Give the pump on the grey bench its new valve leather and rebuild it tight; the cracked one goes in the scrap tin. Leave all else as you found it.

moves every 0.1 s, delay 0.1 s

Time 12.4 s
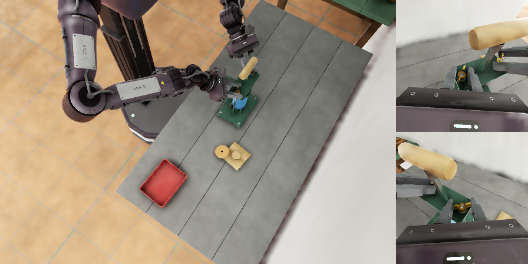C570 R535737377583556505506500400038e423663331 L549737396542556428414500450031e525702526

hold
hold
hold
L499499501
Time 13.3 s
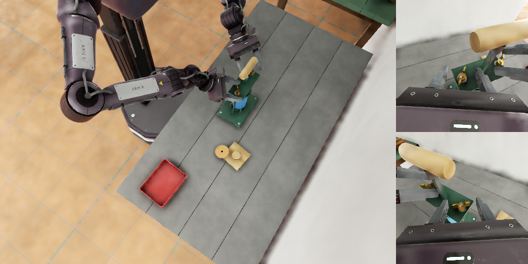C570 R533737376583556505505500400060e420663331 L551737395542556428414500449060e525702525

R494497474 L524498507
R501498477500502500500e495494499 L520500513
R506499484500502500500e503495499 L515501515
R514499492500502500500 L506501519
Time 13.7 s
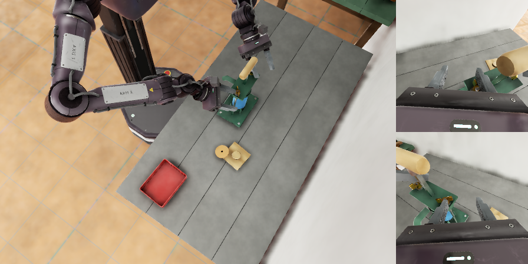C570 R530735365583556503503500400060e413660330 L560735395541556428413499450060e527701525

R520499499500503500500 L496502522
R522499504 L489502521501499499500
R521499507499502500500 L485502519
R512499513500502500500 L481502513
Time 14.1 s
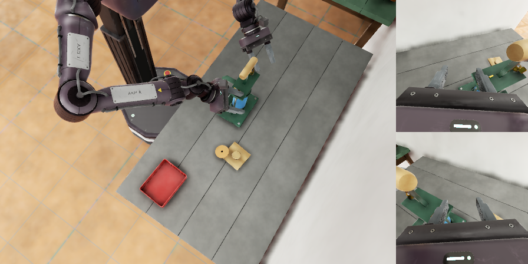C570 R538735363583556500500501400060e420661330 L560735403543555428414499449060e526697532

R503499518500503500500 L479501505
R496499520 L480499496
R491500518500502500500e506501501 L483499491e501507490
R483501511500502500500 L487499485e503508485
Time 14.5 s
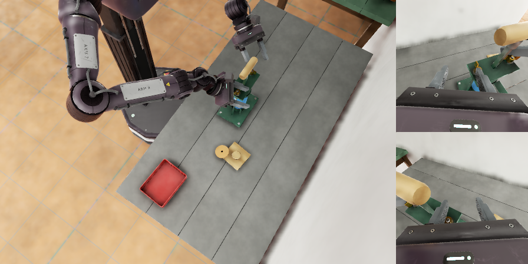C570 R541735369583556497496500400059e425663331 L554735405544556430415501447058e524698534

R476501504500502500500 L492499480
R472501498500502500500 L500500477
R474502492 L511500479500500500500
R484501487500501501500 L516500487
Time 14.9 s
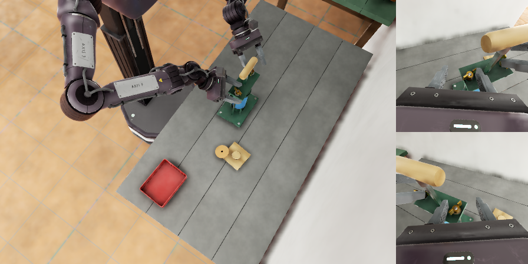C570 R533735372583555494492500400060e420663331 L552735399543556429414500449060e525701527

R494499484500502500500 L518499496
R501498483499503500500 L517499505
R507499483499503500500 L514500511
R514500489500503500500 L509501516500499500500
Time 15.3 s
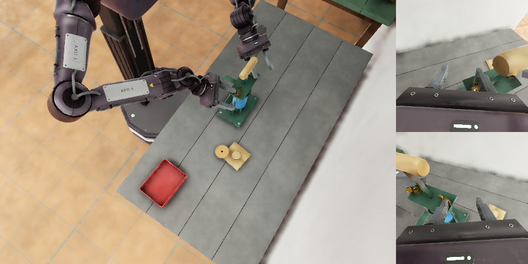C570 R529735366583556492490501400060e414662330 L559735395542556429414500449060e526702524

R520500496 L502502520
R522500502499502500500e525500501 L495502521
R521500507499503500500 L489502520
R513498514 L483502517
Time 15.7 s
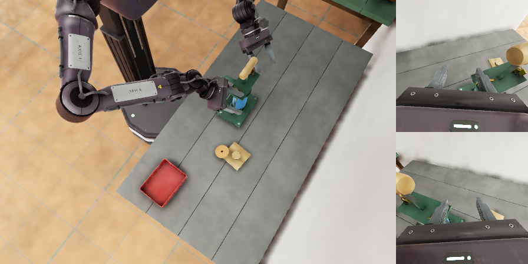C570 R536735363582556489487500401060e421662331 L561735402543556429415499448060e526699530

R503498519 L479502513
R496499520500500500500 L479499503
R490500518 L483498494
R483501512 L485498486
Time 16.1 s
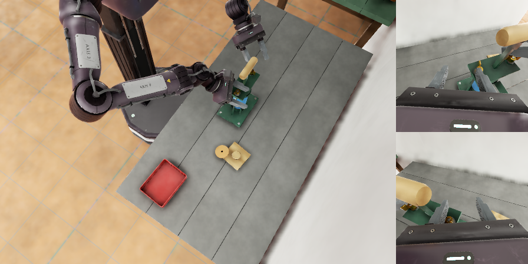C570 R540735369582556488485500401059e427664332 L555735406544556430415500447059e524698535

R477501505 L488498482
R474501499 L497500480e504508480
R475502494 L507500482e506506481
R486501495 L507500488
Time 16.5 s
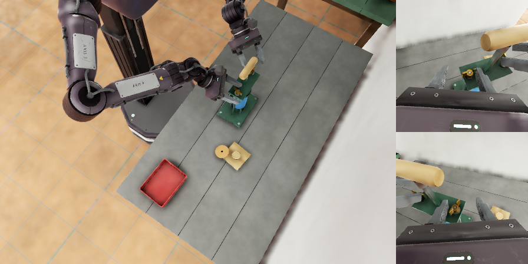C570 R532735372582556488485500401060e421664331 L552735400543556429415500448059e524701529

R496500498
hold
hold
hold
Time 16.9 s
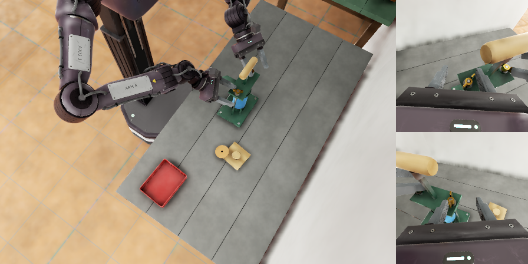C570 R529735370582556488486500401060e418663331 L554735396543556429415500448060e525702526

hold
L499499502
L500499502
hold
hold
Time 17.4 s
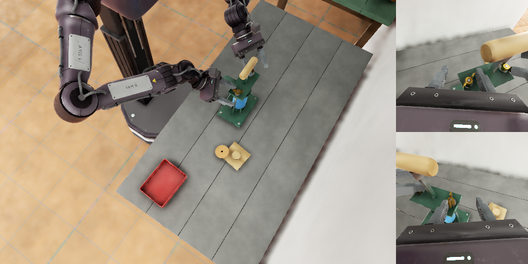C570 R529735370582556488485500401060e418663331 L553735397543556429415500448060e525702526

R498499493e498495499 L508499497
R497498485 L515499494
R502499481 L517499498
R508500482 L515500505
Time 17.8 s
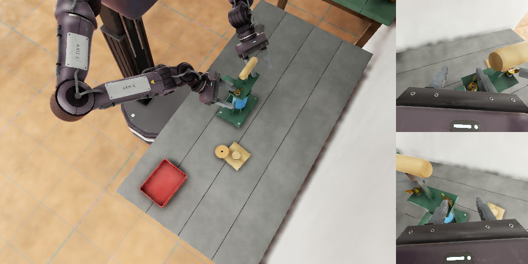C570 R528735367582556488486500401060e416662330 L558735395543556429414500448060e526702524

R515500488 L514500512
R521500497 L509502517
R523500503 L500503520
R521499508 L491503521
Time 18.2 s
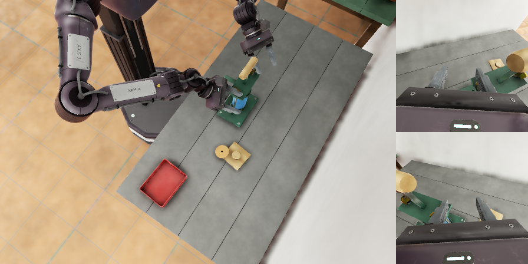C570 R535735363582556488486500401060e419662330 L562734400543556429415499448060e526700527

R512499514e519500502 L484502520
R503498518 L480502517
R496499519 L479501508
R490500519 L481498497
